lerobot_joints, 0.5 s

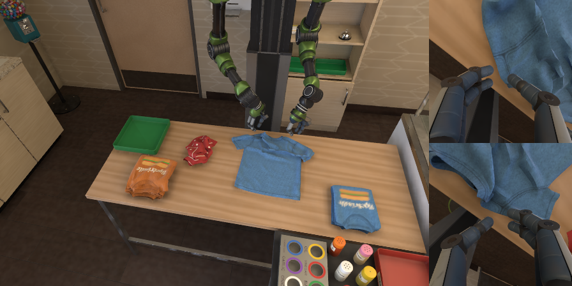R joints -38 -16 96 37 -86 74, 248 -15 82, 7 -1 -100, 74 -67 6, 21, tips 0 -20 146, 12 19 147, -12 19 147. L joints 11 -35 106 42 -56 99, 257 194 82, 2 1 -100, 65 -76 1, 22, tips 0 20 146, 12 -19 147, -12 -19 147. Torso joints 837. Base. Camera 1405 88 1190, -65 -20 -73, -23 97 -6
{"right_j1.pos": -38.0, "right_j2.pos": -16.4, "right_j3.pos": 95.7, "right_j4.pos": 36.7, "right_j5.pos": -85.6, "right_j6.pos": 73.9, "right_grip.pos": 17, "right_thumb_x.pos": 0.0, "right_thumb_y.pos": -19.8, "right_thumb_z.pos": 145.6, "right_index_x.pos": 11.5, "right_index_y.pos": 18.9, "right_index_z.pos": 146.8, "right_middle_x.pos": -11.5, "right_middle_y.pos": 18.7, "right_middle_z.pos": 146.7, "left_j1.pos": 11.3, "left_j2.pos": -35.0, "left_j3.pos": 106.2, "left_j4.pos": 42.3, "left_j5.pos": -55.9, "left_j6.pos": 99.3, "left_grip.pos": 17, "left_thumb_x.pos": 0.0, "left_thumb_y.pos": 19.8, "left_thumb_z.pos": 145.7, "left_index_x.pos": 11.5, "left_index_y.pos": -19.2, "left_index_z.pos": 146.8, "left_middle_x.pos": -11.5, "left_middle_y.pos": -18.9, "left_middle_z.pos": 146.7, "t1.pos": 837.4, "forward.pos": 0.0, "left.pos": 0.0, "turn_left.pos": 0.0}

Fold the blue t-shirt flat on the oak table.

{"right_j1.pos": -37.2, "right_j2.pos": -12.3, "right_j3.pos": 90.4, "right_j4.pos": 33.3, "right_j5.pos": -96.1, "right_j6.pos": 60.6, "right_grip.pos": 17, "right_thumb_x.pos": 0.0, "right_thumb_y.pos": -19.4, "right_thumb_z.pos": 145.5, "right_index_x.pos": 11.5, "right_index_y.pos": 18.2, "right_index_z.pos": 146.7, "right_middle_x.pos": -11.5, "right_middle_y.pos": 18.0, "right_middle_z.pos": 146.6, "left_j1.pos": 8.2, "left_j2.pos": -33.7, "left_j3.pos": 104.1, "left_j4.pos": 37.7, "left_j5.pos": -46.7, "left_j6.pos": 113.8, "left_grip.pos": 18, "left_thumb_x.pos": 0.0, "left_thumb_y.pos": 19.9, "left_thumb_z.pos": 145.7, "left_index_x.pos": 11.5, "left_index_y.pos": -19.3, "left_index_z.pos": 146.7, "left_middle_x.pos": -11.5, "left_middle_y.pos": -18.2, "left_middle_z.pos": 146.7, "t1.pos": 837.4, "forward.pos": 0.0, "left.pos": 0.0, "turn_left.pos": 0.0}
